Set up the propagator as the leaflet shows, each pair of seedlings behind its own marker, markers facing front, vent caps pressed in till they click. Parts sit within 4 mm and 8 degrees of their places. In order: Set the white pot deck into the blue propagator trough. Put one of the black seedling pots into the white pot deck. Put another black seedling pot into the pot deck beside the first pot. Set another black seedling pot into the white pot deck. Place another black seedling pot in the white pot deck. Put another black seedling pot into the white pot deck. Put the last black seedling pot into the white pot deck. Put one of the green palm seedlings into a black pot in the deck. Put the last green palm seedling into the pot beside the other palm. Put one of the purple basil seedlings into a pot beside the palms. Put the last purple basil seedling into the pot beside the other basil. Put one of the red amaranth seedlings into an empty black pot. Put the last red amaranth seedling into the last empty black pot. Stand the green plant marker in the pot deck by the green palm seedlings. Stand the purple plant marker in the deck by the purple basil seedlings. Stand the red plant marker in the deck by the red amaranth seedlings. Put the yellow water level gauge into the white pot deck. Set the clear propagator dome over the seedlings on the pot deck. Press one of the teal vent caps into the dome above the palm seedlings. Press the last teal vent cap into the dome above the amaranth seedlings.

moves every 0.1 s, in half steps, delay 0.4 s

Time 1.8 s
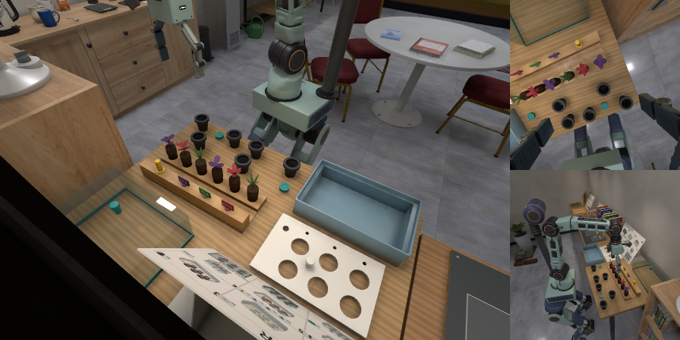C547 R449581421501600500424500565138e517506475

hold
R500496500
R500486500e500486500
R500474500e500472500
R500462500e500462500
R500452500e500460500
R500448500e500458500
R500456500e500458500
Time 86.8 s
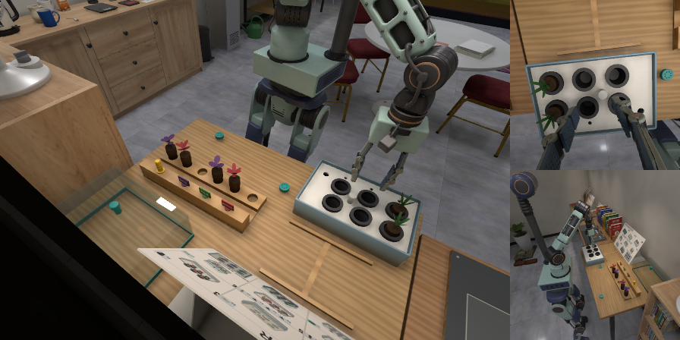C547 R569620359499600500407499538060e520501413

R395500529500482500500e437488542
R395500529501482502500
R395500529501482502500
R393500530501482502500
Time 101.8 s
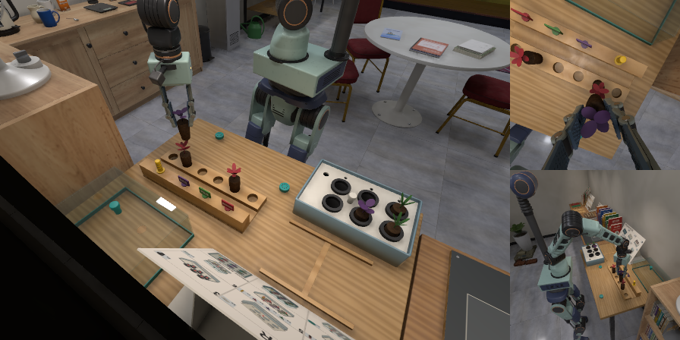C547 R449613406499600500401499488039e468491474

R601500464499514498500e534486460
R599500466499514498500e534490460
R602498466499514498500e535492459
R602500466499514498500e534496457
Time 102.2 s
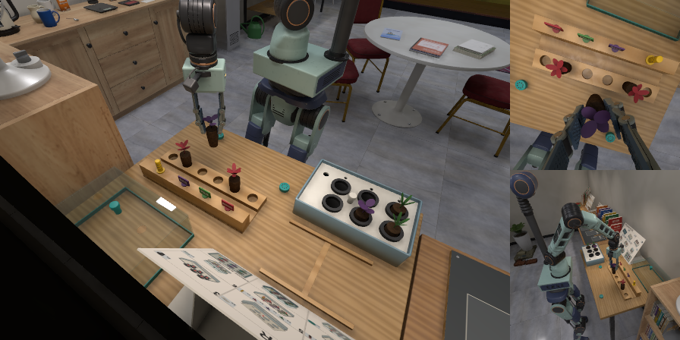C547 R471613398500600500400500500039e476486466

R599500466500514500500e535498454
R599500466499516498500e535502454
R603500465499516498500e537504453
R602500466499514498500
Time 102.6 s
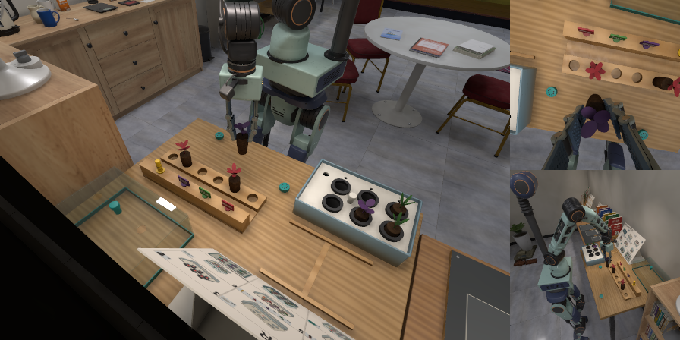C547 R493613391500600500401500511039e484483457

R602500466499514498500
R599498466499514498500
R602498466499514498500
R602500466500516500500
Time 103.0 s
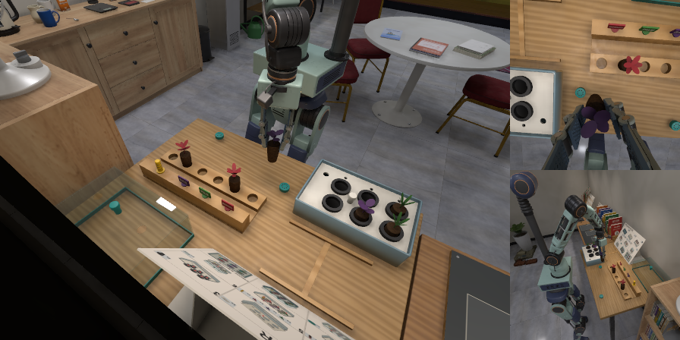C547 R515613384499600500403499522039e493483446

R602500466500516500500e542522450
R603500465499514498500
R599500466499514498500
R599500466499514498500
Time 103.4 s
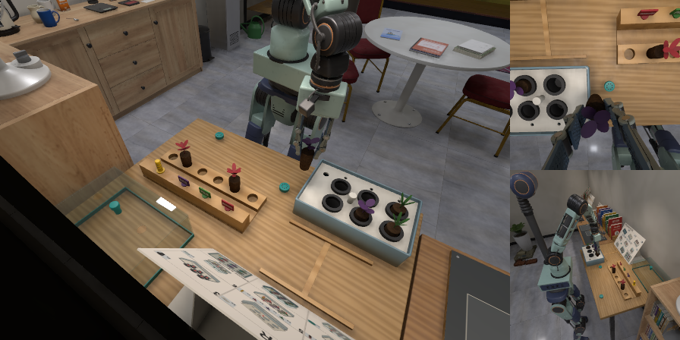C547 R537613376499600500406499533039e502486435

R602502466499514498500
R598506468500514500500
R578526474497512499500
R556544481497508499500
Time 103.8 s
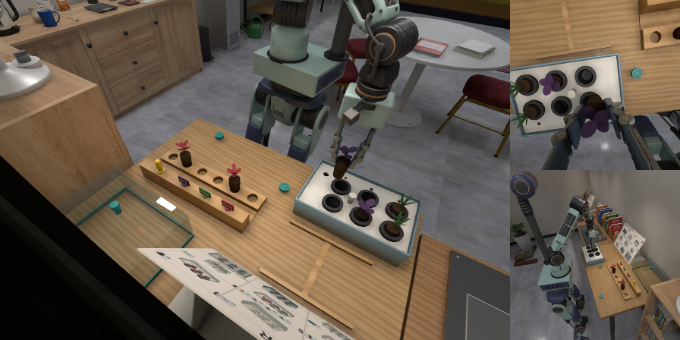C547 R560613369499600501410499544039e513491424

R527546490499504498500e516532473
R507536496e501522483
R497520499e497508492
Re499502498
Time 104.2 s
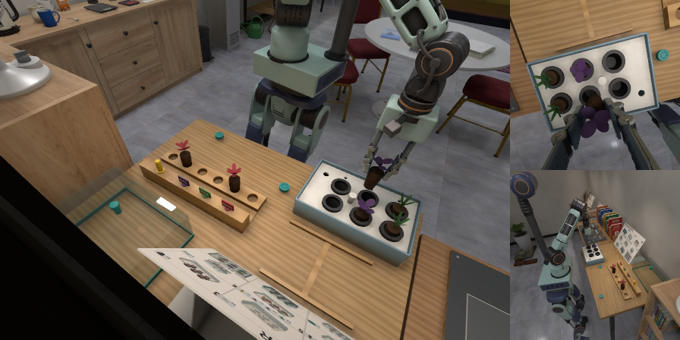C547 R579617363499600501415499552039e526498415

R500500500
hold
R500502500
R500518500
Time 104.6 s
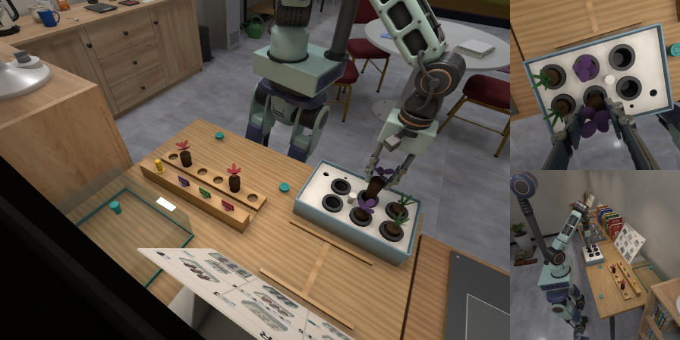C547 R581624362500600501415499553039e528503411

R500538500
R500554500
R500558500
R498548501
R500532500
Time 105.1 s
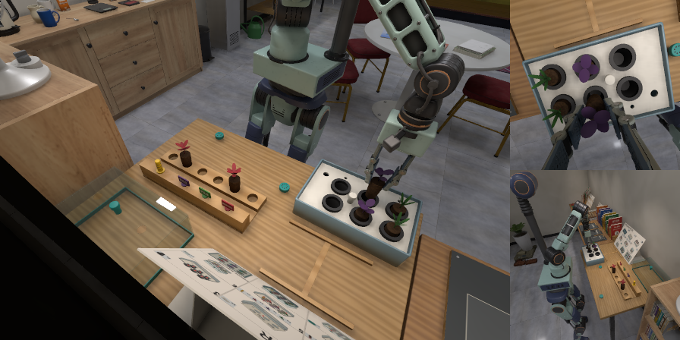C547 R581625362500600501415499553039e529504410

R500518500
R500508500500500500517
R500502500
R500500500
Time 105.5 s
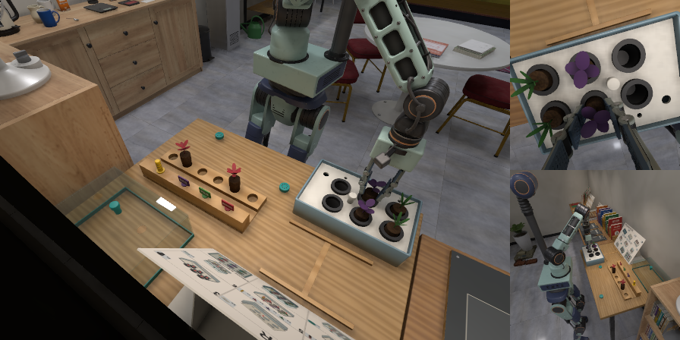C547 R581637362500600501415499553039e531510406

hold
hold
hold
hold
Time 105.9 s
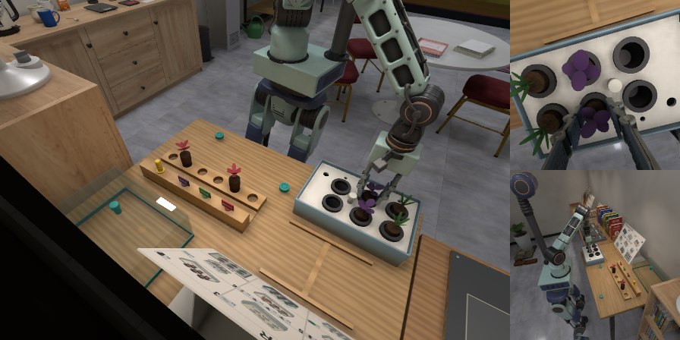C547 R581639362500600501415499553046e531511405

hold
R500472500
R498442501e484468520
R489420502e473456529
R474418504500500500500e469452536
R443438510e455454538
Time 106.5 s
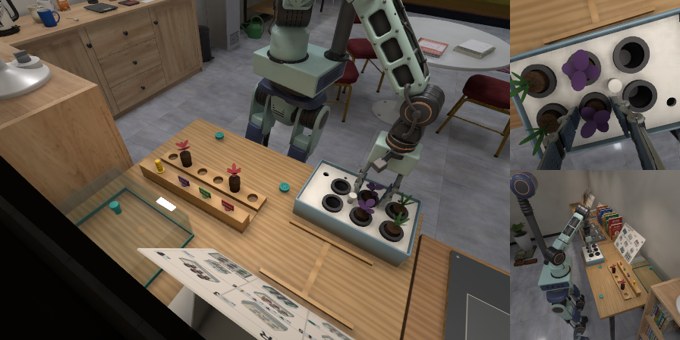C547 R581639362500600501415499553057e531511405

R413470515
R396492516
R390500518
R390500520
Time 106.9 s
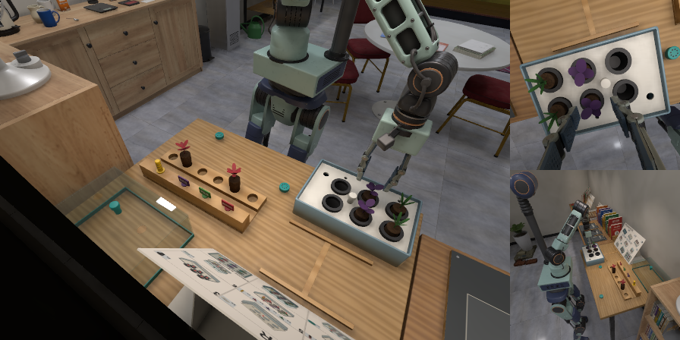C547 R577622362500600500415500553057e527502412

R391500519
R389500519e443486536
R389500519e443490536
R393500518e449492535
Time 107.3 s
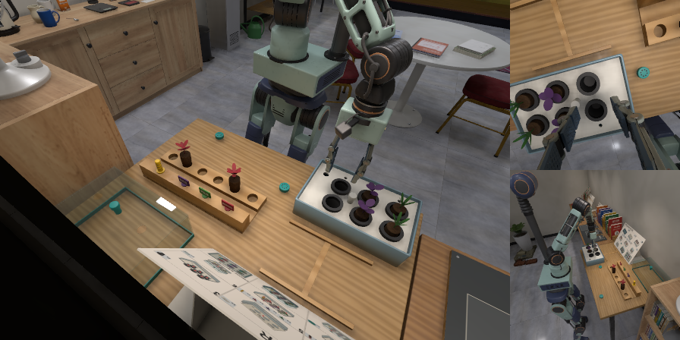C547 R554620366500600500415500553057e514495420

R393500518e453492534
R391500519e454494536
R391502519e454498536
R393500518e456502535
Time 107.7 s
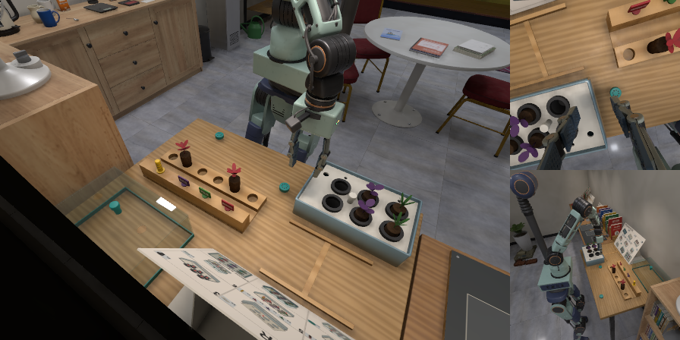C547 R530620370500600500415500553057e502491428

R392502517e457504532
R402512517e460510523
R415522516e464516514
R449530509e474518500
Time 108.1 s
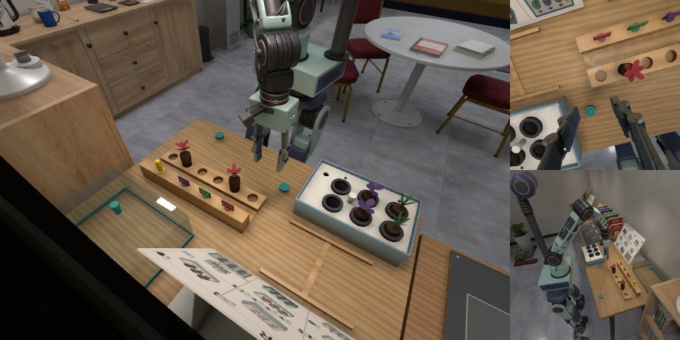C547 R506620374501600500415501553057e491490436

R478532502
R494522499
hold
hold
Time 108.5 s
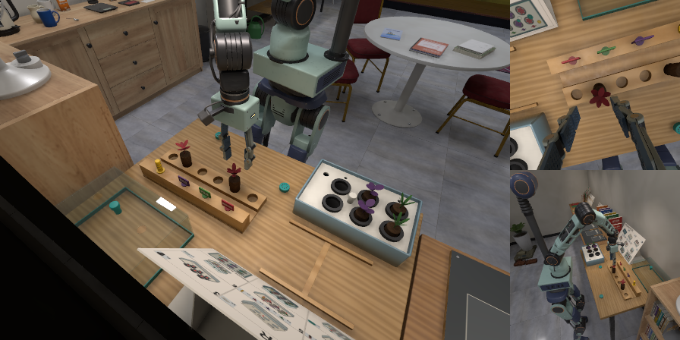C547 R486623378501600500415501553057e482492442

hold
R499520503
R499542503
R500556500
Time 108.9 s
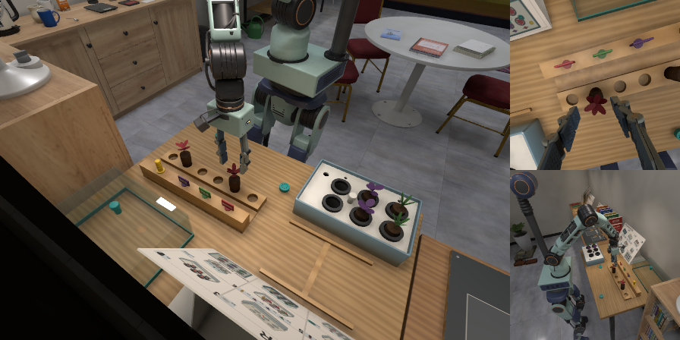C547 R485627378500600500415500553057e479495440

R499558498
R500550500
R500534500498500501500
R500520500
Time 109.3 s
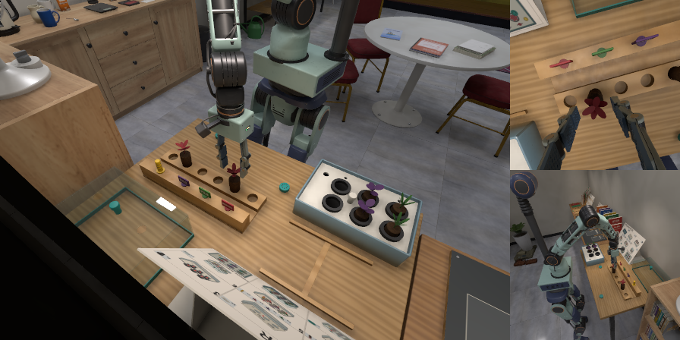C547 R485633378500600501415500553057e479497438

hold
R500502500
hold
R500500500500500500470
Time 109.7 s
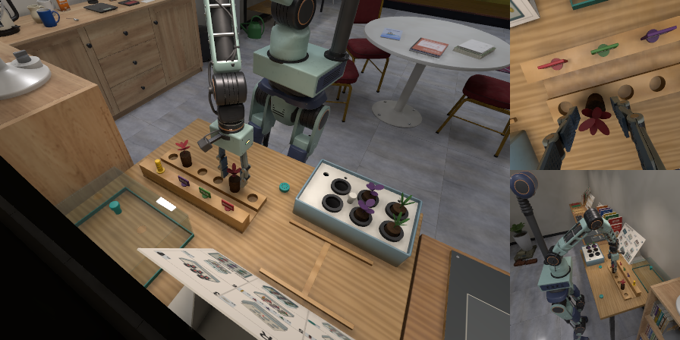C547 R485642378500600500415500553057e478503432

R500500500
hold
hold
hold
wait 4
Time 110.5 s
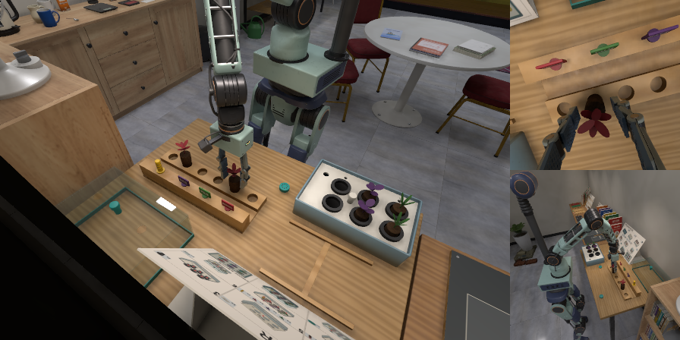C547 R484643378500600500415500553057e478503431

hold
hold
hold
R500474500
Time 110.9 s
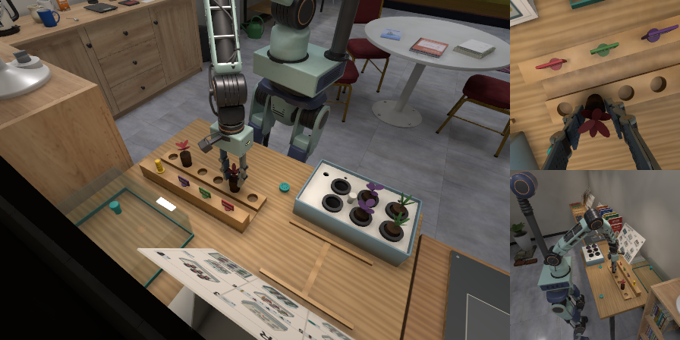C547 R484643378500600500415500553040e478503431

R502446499
R507422500e508460542
R520416494
R550436485
R579466476
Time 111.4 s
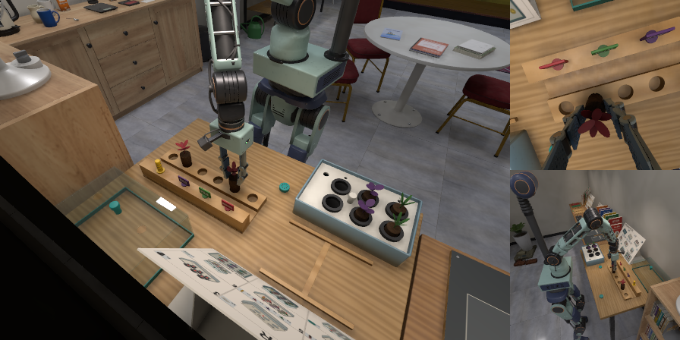C547 R485639378500600500415500553040e478502432

R597488469
R603496468
R604500470
R604500470e539510461
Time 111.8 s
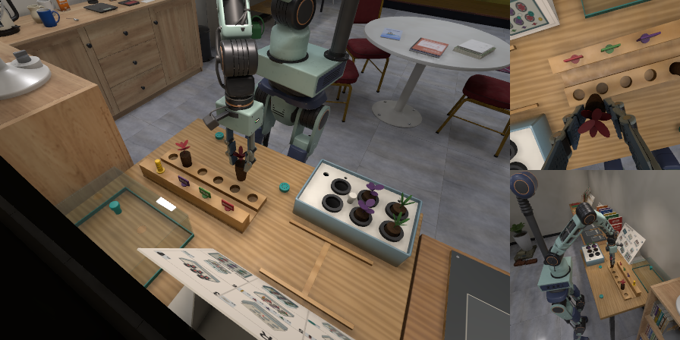C547 R492624376500600500415500553040e482493439

R602500471e537512462
R601500469
R604500470
R604500470
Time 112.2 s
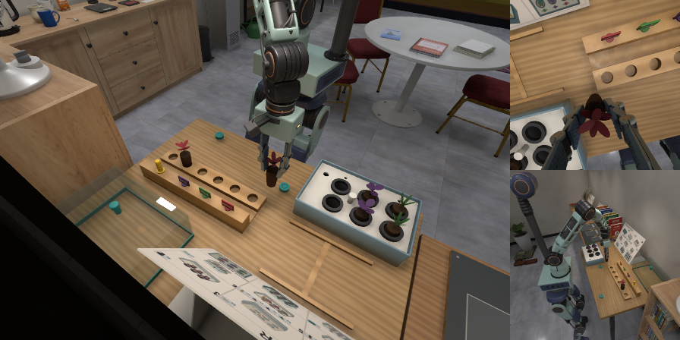C547 R515623369499600500415499553040e493493431

R595500470
R581500475
R560500483
R540500489
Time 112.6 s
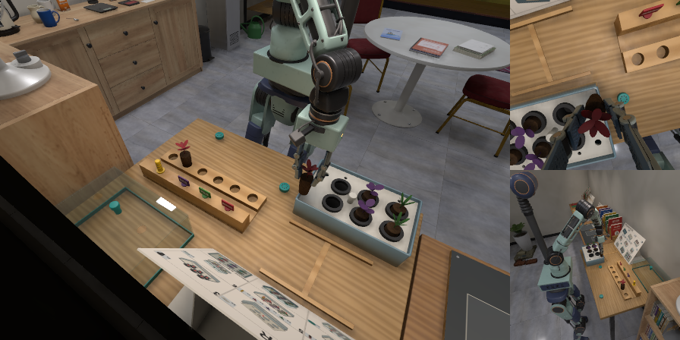C547 R537623363499600500415499553040e503496422

R520498494
R505498497e493504497
R500500500
hold
